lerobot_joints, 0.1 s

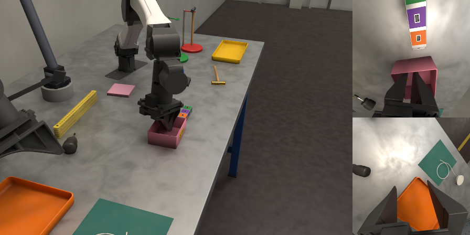R joints -24 -19 130 49 71 91, 340 -320 918, 44 16 -89, 85 -40 34, 75. L joints 41 49 59 68 83 -57, 422 4 815, -2 -15 -99, 99 -15 1, 12. Camera 839 -708 1340, -41 75 -51, 87 49 2
{"right_j1.pos": -24.4, "right_j2.pos": -18.8, "right_j3.pos": 129.5, "right_j4.pos": 48.9, "right_j5.pos": 70.9, "right_j6.pos": 91.0, "right_grip.pos": 100, "left_j1.pos": 41.1, "left_j2.pos": 48.5, "left_j3.pos": 58.8, "left_j4.pos": 67.7, "left_j5.pos": 82.8, "left_j6.pos": -57.5, "left_grip.pos": 16}

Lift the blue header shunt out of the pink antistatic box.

{"right_j1.pos": -24.4, "right_j2.pos": -18.8, "right_j3.pos": 129.5, "right_j4.pos": 48.9, "right_j5.pos": 70.9, "right_j6.pos": 91.0, "right_grip.pos": 100, "left_j1.pos": 41.1, "left_j2.pos": 48.5, "left_j3.pos": 58.8, "left_j4.pos": 67.7, "left_j5.pos": 82.8, "left_j6.pos": -57.5, "left_grip.pos": 11}
